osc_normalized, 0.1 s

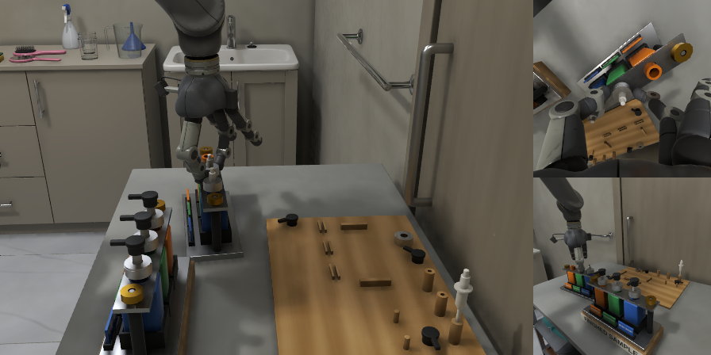R 437 354 130, 1 3 -100, 29 96 3, 37, tips 0 -31 176, 30 122 159, 0 29 178, -30 122 159. Camera 748 -539 537, -20 89 -42, 98 22 0

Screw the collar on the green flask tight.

[0.001, 0.003, 0.000, 0.000, 0.000, -0.135, 0.65, 0.000, 0.000, 0.000, 0.000, 0.000, 0.000, 0.000, 0.000, 0.000, 0.000, 0.000, 0.000]
